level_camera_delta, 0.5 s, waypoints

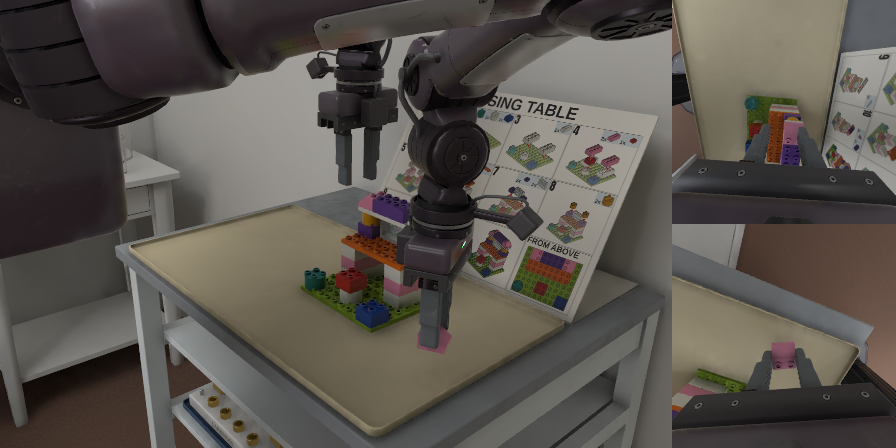R 113 358 618, 0 100 0, -41 0 -91, 31. L 33 253 878, 0 100 0, 79 0 61, 37. Base. Camera 422, 0 35 94, 100 0 0

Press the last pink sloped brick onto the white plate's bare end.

R501428598500530500469 L367481523500500500500 B500500500
